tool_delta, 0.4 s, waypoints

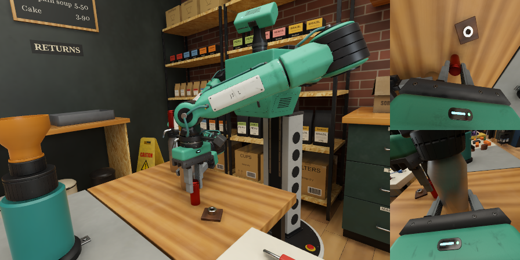R -42 269 682, -53 26 -81, -84 0 55, 60. L -18 267 578, 0 100 0, -70 0 -71, 27. Base. Camera 323, -1 18 98, 100 6 0

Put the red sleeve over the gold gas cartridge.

R500500500500500500489 L500500476500500500489 B500500500
